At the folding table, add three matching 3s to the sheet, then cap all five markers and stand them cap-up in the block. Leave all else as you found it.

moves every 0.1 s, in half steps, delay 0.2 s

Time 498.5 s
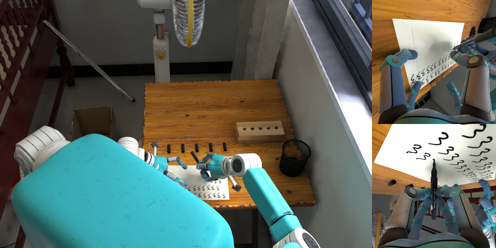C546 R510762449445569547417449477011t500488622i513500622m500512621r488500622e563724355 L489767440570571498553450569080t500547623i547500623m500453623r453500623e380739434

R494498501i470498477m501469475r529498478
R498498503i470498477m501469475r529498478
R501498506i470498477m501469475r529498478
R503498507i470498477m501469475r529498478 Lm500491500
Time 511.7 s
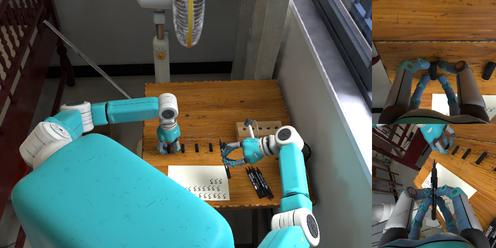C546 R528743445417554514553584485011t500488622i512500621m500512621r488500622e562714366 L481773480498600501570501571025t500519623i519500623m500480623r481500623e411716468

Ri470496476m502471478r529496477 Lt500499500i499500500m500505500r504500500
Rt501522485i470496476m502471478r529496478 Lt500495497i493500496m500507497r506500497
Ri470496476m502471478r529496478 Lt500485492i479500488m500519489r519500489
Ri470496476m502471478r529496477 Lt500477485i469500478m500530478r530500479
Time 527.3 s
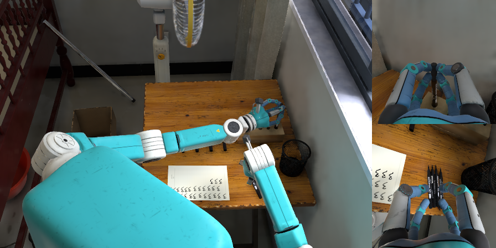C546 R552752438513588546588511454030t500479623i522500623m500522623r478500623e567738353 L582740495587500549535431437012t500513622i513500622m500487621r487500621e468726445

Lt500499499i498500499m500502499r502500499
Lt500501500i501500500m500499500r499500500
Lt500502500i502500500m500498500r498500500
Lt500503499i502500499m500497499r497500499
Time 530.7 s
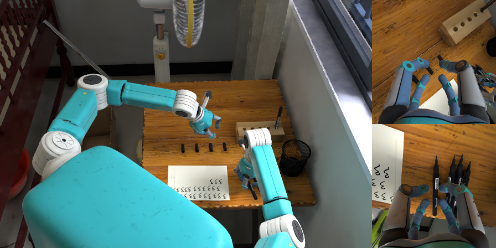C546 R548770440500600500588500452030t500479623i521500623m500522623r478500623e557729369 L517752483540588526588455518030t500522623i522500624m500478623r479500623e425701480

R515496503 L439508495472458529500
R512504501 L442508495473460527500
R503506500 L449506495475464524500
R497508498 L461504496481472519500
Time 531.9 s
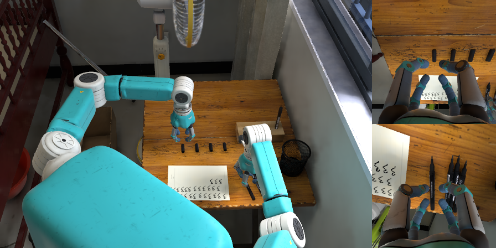C546 R548763441500600500588500452030t500479623i521500623m500522623r478500623e558727371 L494756480498600500570502571030t500522623i522500624m500478623r479500623e423699481

R495472506e507476510
hold
hold
hold
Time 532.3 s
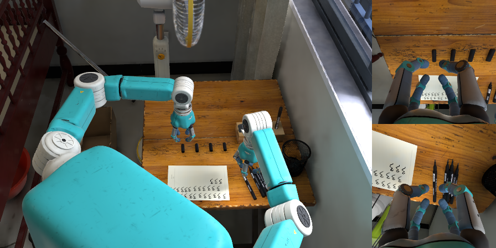C546 R547754443500600500588500452030t500479623i521500623m500522623r478500623e561719374 L494756480498600500571502571030t500522623i522500624m500478623r479500623e423699481

hold
hold
L498498499
L500500500
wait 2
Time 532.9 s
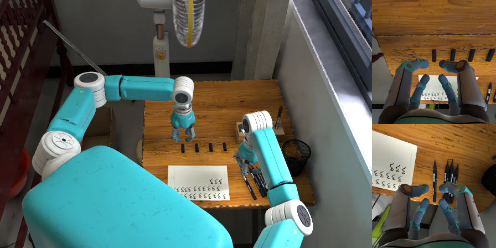C546 R548754443500600500588500452030t500479623i521500623m500522623r478500623e561718374 L494756480498600500571502571030t500522623i522500624m500478623r479500623e423699481

hold
R502520494 L498528499
R505544489 L498558499
R507552487498500499500 L498564499500498500500
R505546489 L500556500
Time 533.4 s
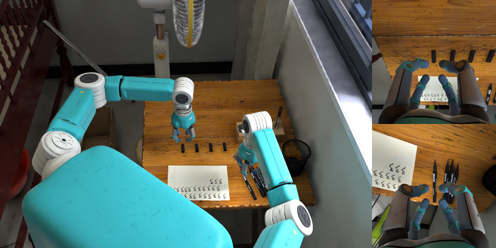C546 R548756442500600500588500452030t500479623i521500623m500522623r478500623e561720373 L494758480498600500571502571030t500522623i522500624m500478623r479500623e423701480

R500536493 L500544500
R500528497 L500530500
R498526499 L500514497
R500524497
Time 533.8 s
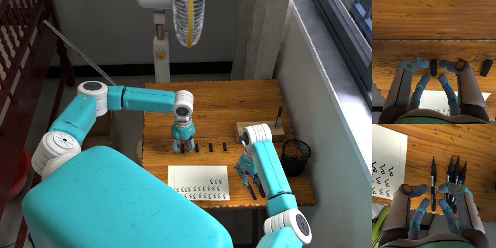C546 R549767440500600499588499452030t500479623i521500623m500522623r478500623e560725370 L494772481497600500570502571030t500522623i522500624m500478623r479500623e423707479

R501514498
hold
Rt500504500i496500500m500496500r505500500 Lt500495500i495500500m500505500r504500500
R500500500 L498504499
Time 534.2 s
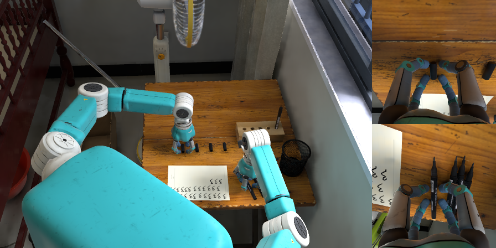C546 R549771440500600499588499452030t500479623i521500623m500522623r478500623e559726370 L494773481498600501570501571030t500522623i522500623m500478623r479500623e424708478

Rt500504500i495500500r505500500 Lt500495500i494500500m500505500r505500500
Rt500504500i495500500m500496500r505500500 Lt500495500i495500500m500505500r505500500
Rt500504500i495500500m500496500r505500500 Lt500495500i495500500m500505500r505500500
Rt500504500i498500500r505500500 Lt500499500i499500500m500503500r501500500
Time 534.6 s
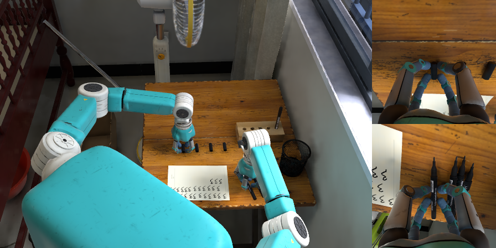C546 R549771440500600499588499452022t500483623i517500623m500518623r482500623e559726370 L494773481498600501570501571021t500517623i517500623m500483623r482500623e424708478

Rt500499500i501500500m500496500r501500500 Lt500491495i486500493m500514493r513500493
Rt500508496i486500493m500488494r513500493 Lt500482488i473500482m500526483r526500483
Rt500518489i474500483m500476484r525500483 Lt500476483i466500474m500533474r533500475
Rt500524483i466500474m500468475r533500474 Li469500476m500531476r531500476
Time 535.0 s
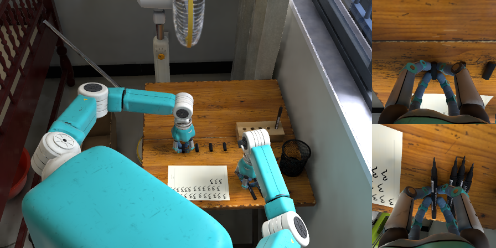C546 R549771440500600499588499452018t500484623i516500623m500516623r484500624e559726370 L494773481498600501570501571015t500514623i515500623m500486623r485500622e424708478

Rt500522485i469500476m500470477r532500476 Lt500478486m500530477r530500477
Rm500471478r530500477 Lt500479486
Ri470500477
hold
hold
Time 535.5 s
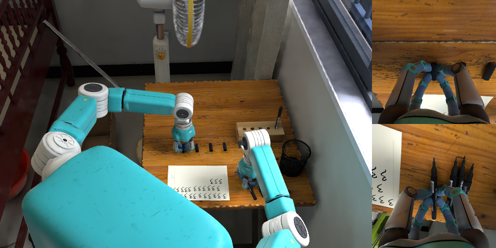C546 R549772440500600499588499452011t500488621i513500621m500512621r488500621e559726370 L494773481498600501570501571012t500513622i513500622m500487622r487500621e424708478

R500476500 L497476498
R498452499500500503500 L498452496501500498500
R489444502505496514500 L509438491506504485500
R478452504507492525500 L518440486513508472500
R467458508512490538500 L526444482517510460500
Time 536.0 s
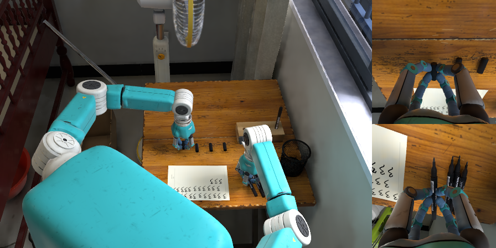C546 R548765441498600500588501452011t500488621i513500621m500512621r488500621e560725370 L494767480500600502570499571012t500513622i513500622m500487622r487500621e423706479

R457462511515488548500 L531446478521512451500
R455464512517486552500 L534444477523514448500
R453464513518486553500e496512495 L535444476523514445500
R455466512518486553500 L535446476523514445500
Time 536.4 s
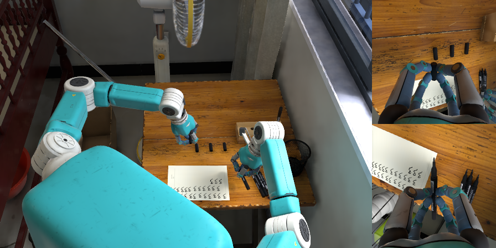C546 R540757443468594507586532461011t500488621i513500621m500512621r488500621e561726369 L501755477532594514571467563012t500513622i513500622m500487622r487500621e414703480

R456466510517486552500 L536448477524514446500
R456466510516488549500 L535448479523514448500
R460470511514488545500 L534450477522514446500
R469474515511492533500 L531454481521514451500
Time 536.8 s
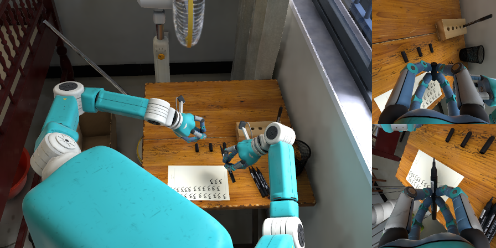C546 R529749446433573513569568476011t500488621i513500621m500512621r488500621e558728369 L511743472568570523555431546012t500513622i513500622m500487622r487500621e405707479

R480478518508496520500 L526462484517510460500
R490488510503498510500 L514476491509506477500
L504490495504502491500
hold
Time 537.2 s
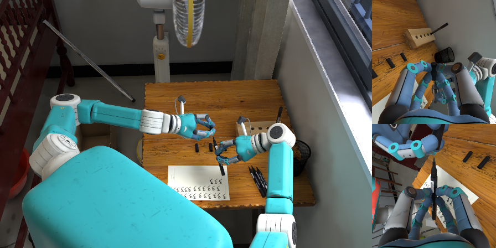C546 R523744449418555513554583485011t500488621i513500621m500512621r488500621e554728371 L518734468588541523533411532012t500513622i513500622m500487622r487500621e401716475

hold
R496486509
R493476520503500500500
R492478521
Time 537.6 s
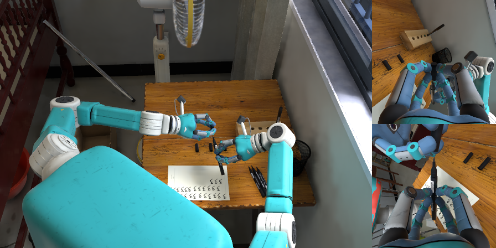C546 R523744449418555513553583485011t500488621i513500621m500512621r488500621e554728372 L518734468589539523531410530012t500513622i513500622m500487622r487500621e401717474

R495484516
R500490510499502502500
R502496504498504503500
R500498500496508505500
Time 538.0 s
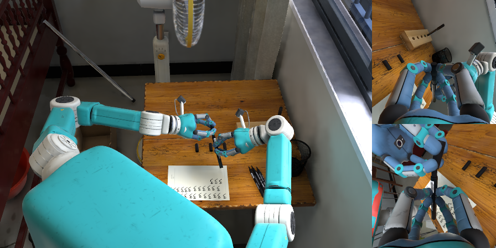C546 R522740454418555514553583485011t500488621i513500621m500512621r488500621e553723376 L518734468589539523531410530012t500513622i513500622m500487621r487500621e401717474

R497496500493514507500i470499477r530499478
R491492499490520510500
R486488499488524513500
R488486506491518509500
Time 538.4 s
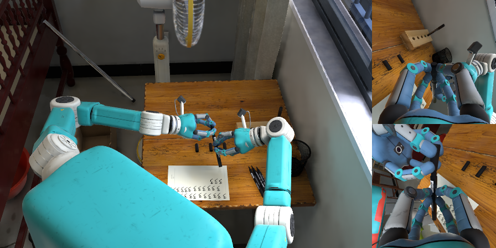C546 R522740454416552518548585478011t500488621i512500621m500512621r488500621e553724375 L518734468589539524531410530012t500513622i513500622m500487622r487500622e401717474

R492486514 L498498499
R495484521
R498482523i470499478r530499478
R498482516502500501500i471499478r530499478
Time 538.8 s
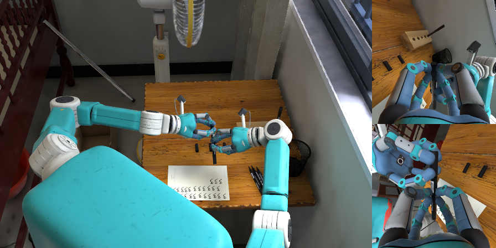C546 R520738456416549524541585468011t500488621i512500621m500512621r488500622e552727374 L518734469589539524531410530012t500513622i513500622m500487621r487500621e401717474

Ri471499478r530499478
R498494496i471499478r530499478
R498500486i471499478r530499478
R500504483i471499478r530499478
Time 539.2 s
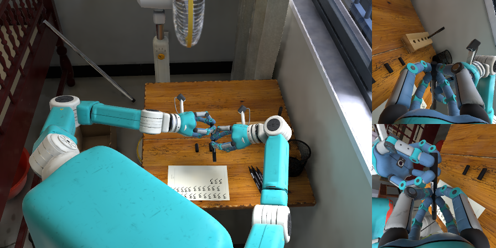C546 R520737458416549523541585468011t500488621i512500621m500512621r488500622e551724376 L518733470589538525531410530012t500513622i513500622m500487621r487500621e401717474

R500504483i471499478r529499478
Ri470499478r529499478
R499500494i470499477r529499478
Ri470498477r529498478
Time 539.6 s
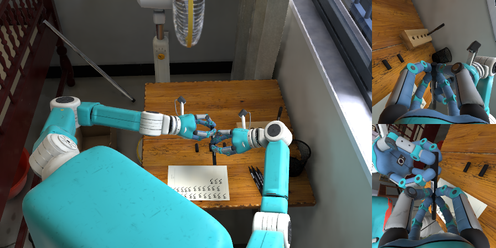C546 R520738455416549524541586469011t500488621i512500622m500512621r488500622e552729373 L518734467589539523531410531012t500513622i513500622m500487621r487500621e401718474

Ri470498477r529498478
Rt500516490i476499484m500477485r523499485
R498498499t500506497i491499496m500492496r509499496
R499496502t500499500i501500500m500501500r499500500
Rt500498500i502500500m500502500r498500500
Rt500497499i502500499m500502499r497500499
Rt500497499i503500499m500503499r497500499
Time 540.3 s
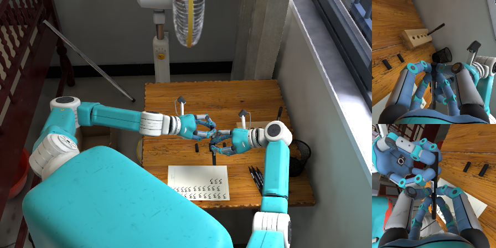C546 R520738455416549524541586468014t500486622i514500623m500514622r487500622e551728373 L518734468589539523531410530012t500513622i513500622m500487622r487500621e401718474

R501496496t500492500i508500500m500508500r492500500
R519488484t500493501i509500501m500509502r491500501
R539482474501500498500t500498501i504500501m500504502r496500501 L504496501503500500500
R543484472504502488500t500500501 L533488512518496503500
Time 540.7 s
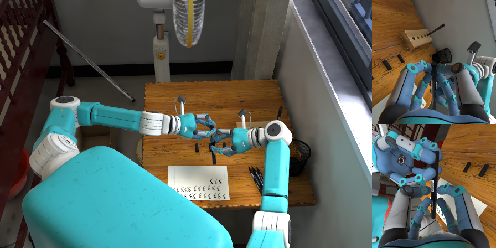C546 R520738455416549524541586469023t500481621i518500622m500518621r482500622e552728373 L518734468589539523531410530012t500513622i513500622m500487621r487500621e401718474

R539490474506504475500t500501501r501500501 L563480526535492506500e576512504
R532500479509506460500 L586474535547490507500
R523508482512508449500 L595474539554488507500
R520510482516510445500 L601472541559488508500
